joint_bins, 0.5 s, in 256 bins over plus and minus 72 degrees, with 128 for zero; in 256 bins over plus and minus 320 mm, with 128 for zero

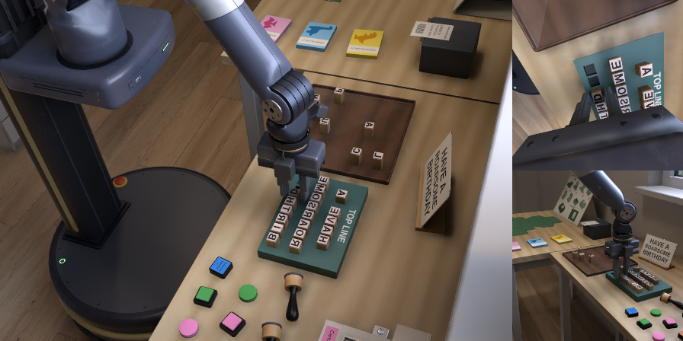R joints 18 64 73 0 43 73, 560 -158 42, 0 0 -100, 100 -1 0, 28. Torso joints 547. Base. Camera 850 -839 869, -33 62 -72, 92 37 -10

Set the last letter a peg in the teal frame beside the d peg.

121 121 129 129 134 133 64 128 128 128 128
